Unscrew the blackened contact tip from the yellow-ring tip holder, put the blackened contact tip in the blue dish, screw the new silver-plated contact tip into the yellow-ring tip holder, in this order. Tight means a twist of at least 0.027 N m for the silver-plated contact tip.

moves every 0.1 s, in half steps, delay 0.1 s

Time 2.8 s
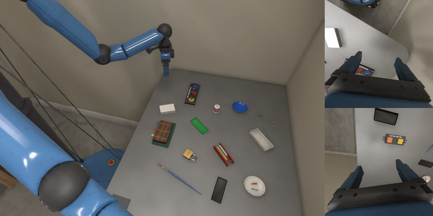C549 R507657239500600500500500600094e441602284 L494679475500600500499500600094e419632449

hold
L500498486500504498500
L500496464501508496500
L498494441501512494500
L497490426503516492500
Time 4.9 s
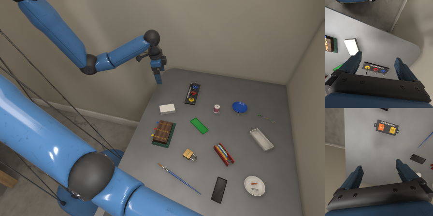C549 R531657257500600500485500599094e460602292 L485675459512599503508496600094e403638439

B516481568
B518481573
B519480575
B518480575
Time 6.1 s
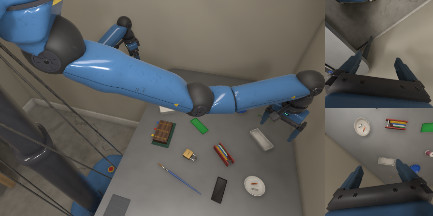C549 R596657356500600500433500574094e517602345 L446675498508599509452496588094e389638436

B502497511
hold
hold
hold
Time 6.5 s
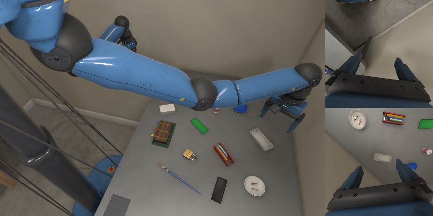C549 R597657359500600500431500573094e518602348 L444675499508599509450496587094e388638436

hold
hold
hold
R500506500 L500506500
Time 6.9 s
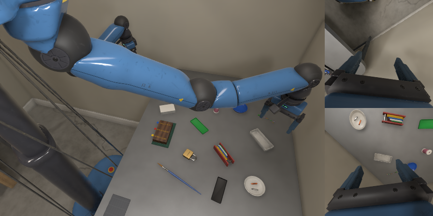C549 R597658359500600500431500573094e518602348 L444675499508599509450496587094e388638436

R498518500e500518500 L498518500e500518500
R498532500e500536500 L498532500e500536500
R500544500e500544500 L500544500e500544500
R502550500e500542500 L502550500e498542498
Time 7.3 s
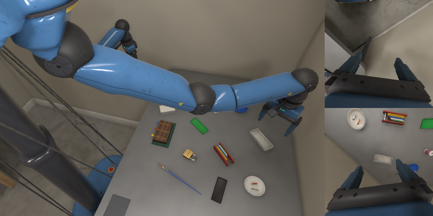C549 R597665359500600500431500573094e518609348 L444682499508599509450496587094e388644436

R500548500e500540500 L500548500e498540498
R500538500e500538500 L500538500e500538500
R500534500e500538500 L498536500e500538500
R498534500e500540500 L498536500e500540500
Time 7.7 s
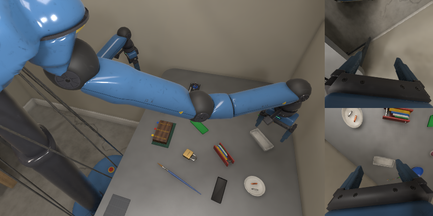C549 R597674359500600500431500573094e518617348 L444692499508599509450496587094e388653436

R498534500e500542500 L500534500e500540500
R500528500e500540500 L500526500e502540502
R500514500 L500512500
L500502500
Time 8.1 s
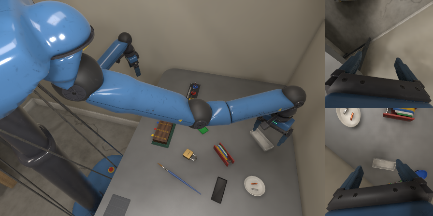C549 R597680359500600500431500573094e518625348 L444697499508599509450496587094e388660436

hold
hold
hold
R498500502
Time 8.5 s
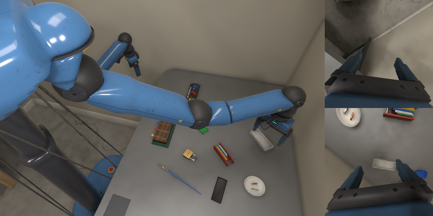C549 R597680359500600500431500573094e518625348 L444697499508599509450496587094e388660436

R495500507500500500460
R479502525500502500460
R460502546500504500460
R444504563500504500500
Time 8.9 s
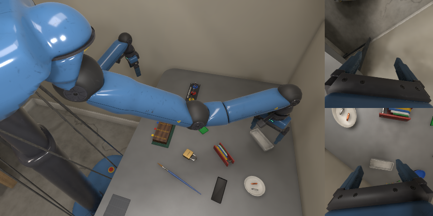C549 R592680365500600500432500574094e514630350 L444697499508599509450496587094e388660436

R434504574500504500500
R432506577500504502460
R432506577500506502460
R431506579500506500473
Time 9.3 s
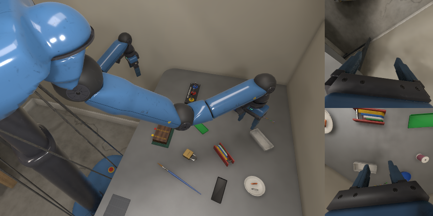C549 R578681382500600500435501576038e503639357 L444698499508599509450496587094e388660436

R431506581502504500500
R431506579502504502500
R431506579500506502500
R432506577500506500500
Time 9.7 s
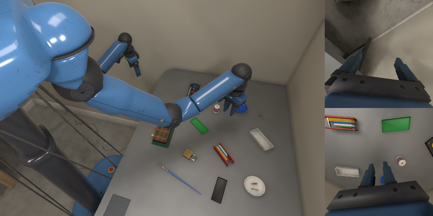C549 R562683400500600500438500579026e494644364 L444697499508599509450496587094e388660436

R432504577500504500500
R431506579502504502500
R431506581502506502500
R431506581500506500500
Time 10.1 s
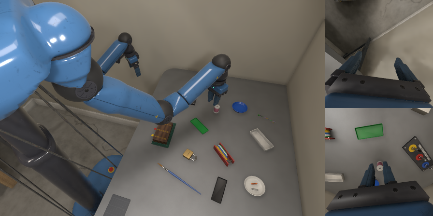C549 R547684417500600500442500581026e486647370 L444698499508599509450496587094e388660436

R431504579500504500500
R432504577502504500500
R434506574502506500500
R444506565
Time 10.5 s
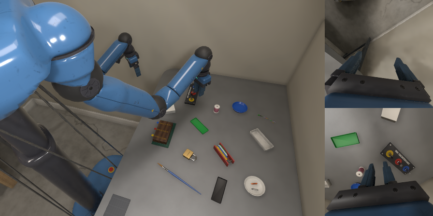C549 R532685435500600500445500584026e480646377 L444698499508599509450496587094e388660436

R455506551500504500500
R474504530
R490502512
R497500504
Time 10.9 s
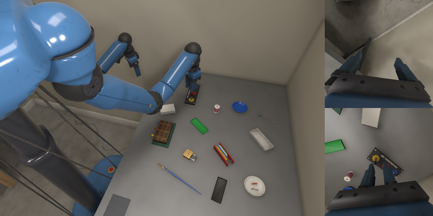C549 R525686443500600500447501585026e478645381 L444698499508599509450496587094e388660436

hold
hold
hold
hold
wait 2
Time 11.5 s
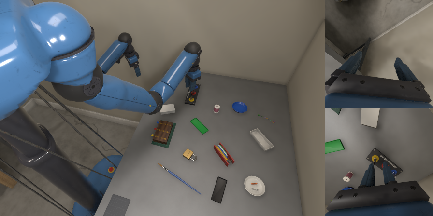C549 R525686443500600500446500584026e478645381 L444698499508599509450496587094e388660436

R503504496500504500490
R505508495500512500500
R510516490500522502500
R513522486500532502500
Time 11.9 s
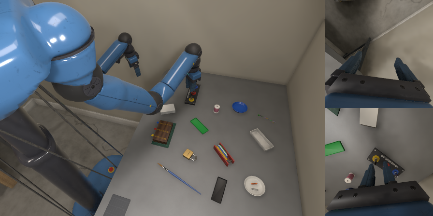C549 R527689441500600500455500589026e478646380 L444698499508599509450496587094e388660436

R510522488502536500500
R505522493500536498500
R502522498500536500500
R500520500500534500500
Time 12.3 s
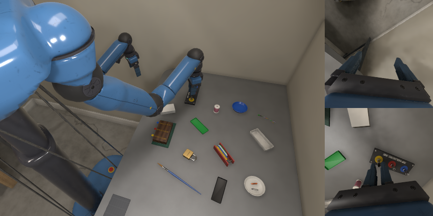C549 R528694440499600500481500598016e478646379 L444698499508599509450496587094e388660436

R500514500500524500500
R498508500500514500500
hold
R500500500500502500500
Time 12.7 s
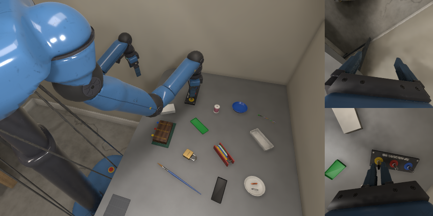C549 R528696440499600500494500600016e478647378 L444698499508599509450496587094e388660436

hold
R500500500500500500484
hold
hold
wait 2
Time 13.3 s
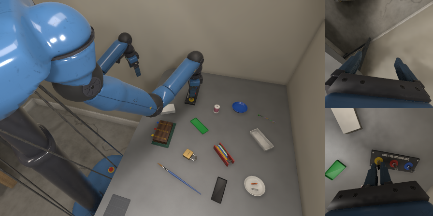C549 R528696440499600500494500600005e478647378 L444698499508599509450496587094e388660436

hold
hold
hold
R500498500500454500500
R500498500502408500500
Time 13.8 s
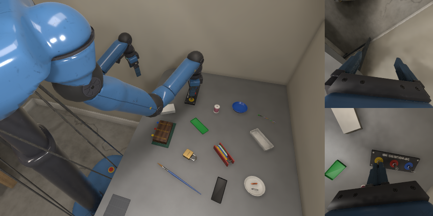C549 R528696440499600500480500598004e478647378 L444698499508599509450496587094e388660436

R498498500502394500500
R498498500500392500500
R498498500500390500500
R498498500500390500500
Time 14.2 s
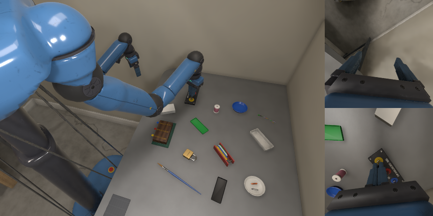C549 R528696440499600500414500551005e478647378 L444698499508599509450496587094e388660436

R498498500500392500500
R498498500500392500500
R498498500500392500500
R498498500500392500500
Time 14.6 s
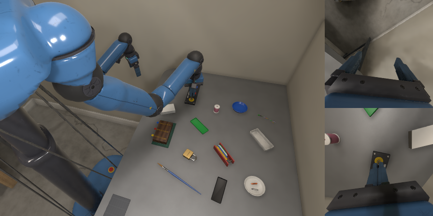C549 R528696440500600499404500471005e478647379 L444698499508599509450496587094e388660436

R498498500500392500500
R498498500500392500500
R498498500500392502500
R498498500500392502500
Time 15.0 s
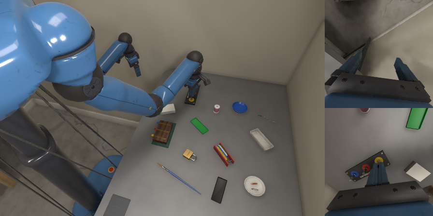C549 R528696440500600499457499410005e478647379 L444698499508599509450496587094e388660436

R498498500500392500500
R498498500500390500500
R498498500500390500500
R498498500500400500510
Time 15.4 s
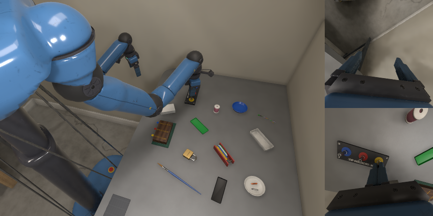C549 R528696440501600500538499408005e478647378 L444698499508599509450496587094e388660436

R498498500500438500508
hold
R498498500500498502500
R500500498
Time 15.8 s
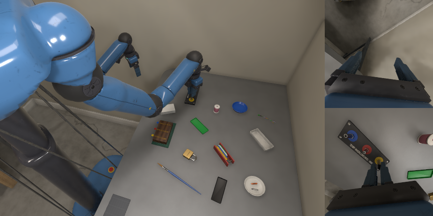C549 R528696440501600500562499422013e478647378 L444698499508599509450496587094e388660436

hold
hold
hold
hold
hold
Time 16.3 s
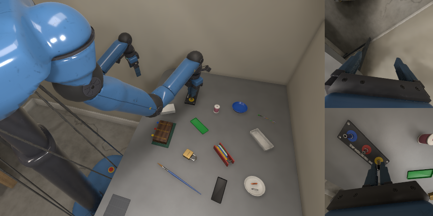C549 R528696440500600500562500421013e478647378 L444698499508599509450496587094e388660436

hold
R500498500500546500500
R500498500500592500500
R500500500500606500500
R500500500500608500500
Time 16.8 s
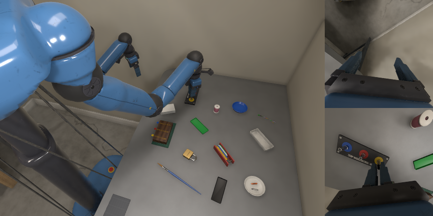C549 R528696440500600500511500401013e478647378 L444698499508599509450496587094e388660436

R500500500500610500500
R498498500500610500500
R498498500500608500500
R500500500500608500500
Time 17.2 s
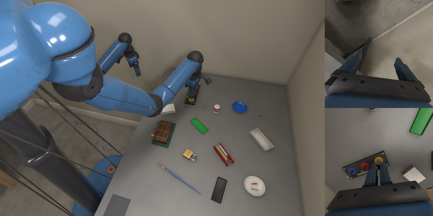C549 R528696440500600500434500425013e478647378 L444698499508599509450496587094e388660436

R500500500500608500500
R500500500500608500500
R498500500500608500500
R498500500500610500500
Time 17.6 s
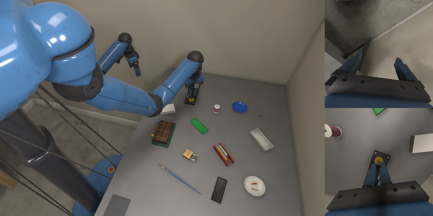C549 R528696440500600500400500499013e478647378 L444698499508599509450496587094e388660436

R500498500500608500500
R500498500500608502500
R500500498500610502500
R500500498500608500500
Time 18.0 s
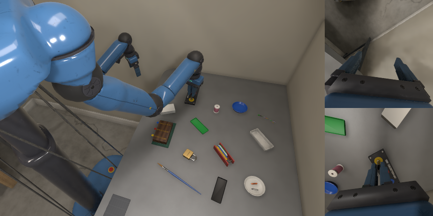C549 R528696440499600500433499574013e478647378 L444698499508599509450496587094e388660436

R500500500500608500500
R500498500500608500500
R500498500500608500500
R500500500500610500500
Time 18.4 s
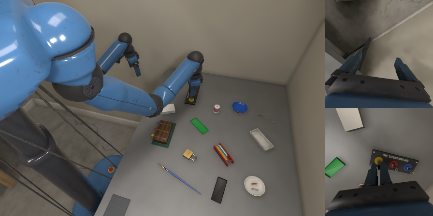C549 R528696440500600500509500600013e478647378 L444698499508599509450496587094e388660436

R500500500500610500500
R500500500500608500500
R500500500500608500500
R498500500500608500500
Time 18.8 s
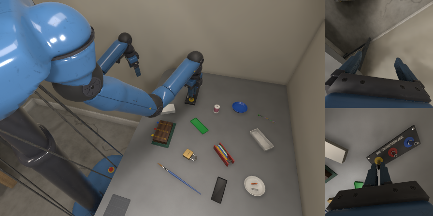C549 R528696440500600501580500560013e478647378 L444698499508599509450496587094e388660436

R498498500500608500500
R500498500500608500500
R500498500500608500500
R500500500500602500500
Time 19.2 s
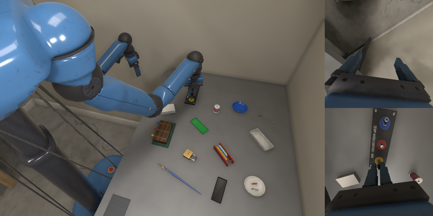C549 R528696440500600500598500481013e478647378 L444698499508599509450496587094e388660436

R500500500500562500500
R500500500500520500500
hold
R500498498500500500487
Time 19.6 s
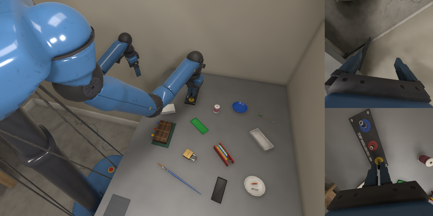C549 R528696440500600500589500454013e478647378 L444698499508599509450496587094e388660436

hold
R500500500
hold
hold
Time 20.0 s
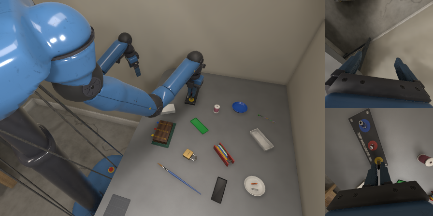C549 R528696440500600500589500454005e478647378 L444698499508599509450496587094e388660436

hold
hold
hold
R500498500500454500500
R500498500500408500500
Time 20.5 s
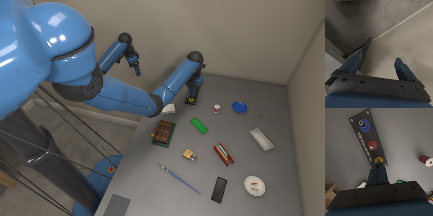C549 R528696440500600500595500468005e478647378 L444698499508599509450496587094e388660436

R500498500500392500500
R498498500500392500500
R498498500500392500500
R498498500500392500500
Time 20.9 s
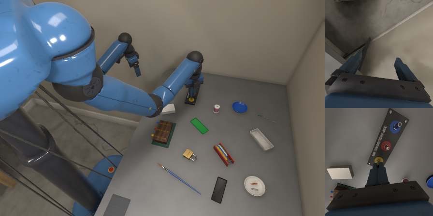C549 R528696440500600500588500548005e478647378 L444698499508599509450496587094e388660436

R498498500500390500500
R498498500500390500500
R498498500500392502500
R498498500500392502500
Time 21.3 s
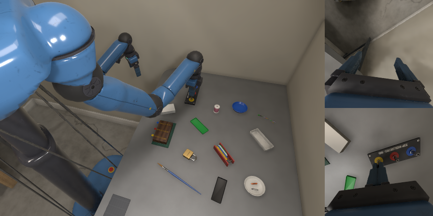C549 R528696440500600500523500597005e478647378 L444698499508599509450496587094e388660436

R498498500500392500500
R498498500500392500500
R498498500500390500500
R498498500500390500500
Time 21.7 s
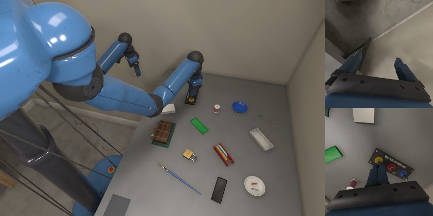C549 R528696440500600500443500582005e478647378 L444698499508599509450496587094e388660436

R498498500500392500500
R498498500500392502500
R498498500500392502500
R498498500500392500500
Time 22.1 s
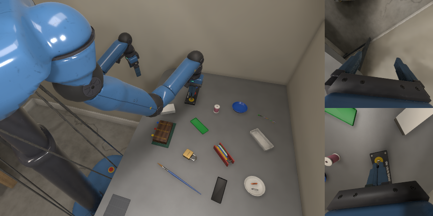C549 R528696440499600500401499513005e478646379 L444698499508599509450496587094e388660436

R498498500500390500500
R498498500500390500500
R498498500500392500500
R498498500500392500500
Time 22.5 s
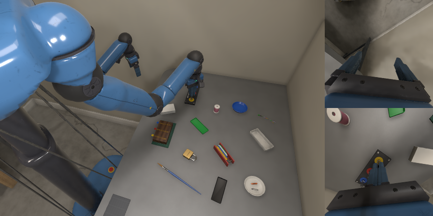C549 R528696440500600499424500435005e478647379 L444698499508599509450496587094e388660436

R498498500500392500500
R500498500500392500500
R500498500500390500500
R500498500500392500500
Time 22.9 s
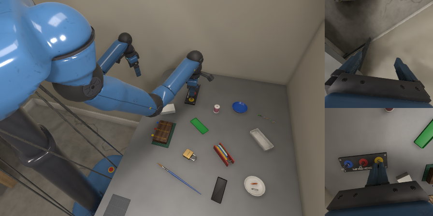C549 R528696440501600499498499400005e478647379 L444698499508599509450496587094e388660436

R500498500500392500500
R500500500500400500510
R500500500500438500508
R500500500500478500500
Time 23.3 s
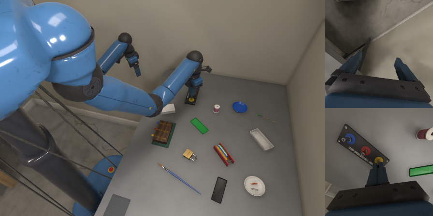C549 R528696440501600500561499421007e478647378 L444697499508599509450496587094e388660436

hold
hold
hold
hold
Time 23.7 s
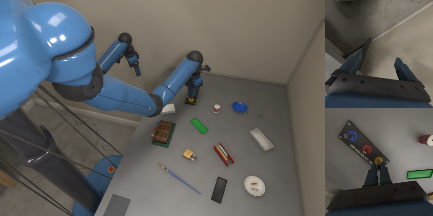C549 R528696440501600500562499422013e478647379 L444698499508599509450496587094e388660436

R498498498
hold
hold
hold
R500500500500546500500
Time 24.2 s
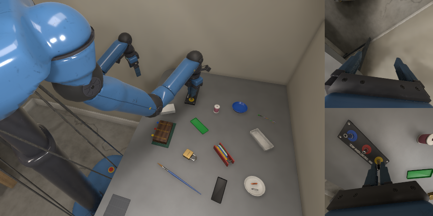C549 R528696440501600500562499422013e478647378 L444698499508599509450496587094e388660436

R500500500500594500500
R500498500500608500500
R500498500500608500500
R500500500500608500500
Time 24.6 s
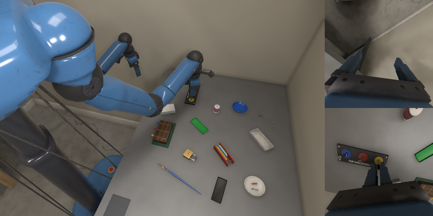C549 R528696440500600499490499400013e478647379 L444698499508599509450496587094e388660436

R500500500500608500500
R500500500500610500500
R498500500500610500500
R498498500500608500500
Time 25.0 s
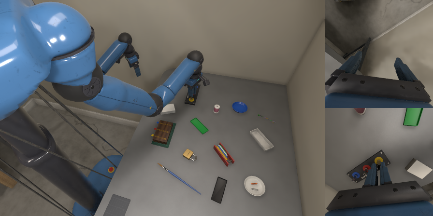C549 R528696440500600499419499441013e478647379 L444698499508599509450496587094e388660436

R498498500500608500500
R500500500500608500500
R500500500500608500500
R500500500500608500500
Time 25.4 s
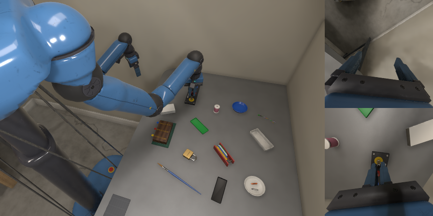C549 R528696440500600500402500520013e478647379 L444698499508599509450496587094e388660436

R500500500500610500500
R500500500500608500500
R500498500500608500500
R498498498500608500500
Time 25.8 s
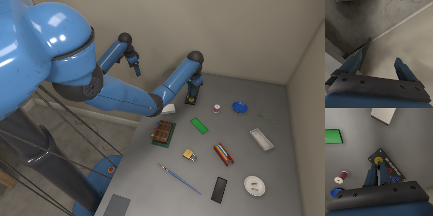C549 R528696440500600500449500586013e478647378 L444698499508599509450496587094e388660436

R498500498500608500500
R500500500500610500500
R500498500500608500500
R500498500500608500500
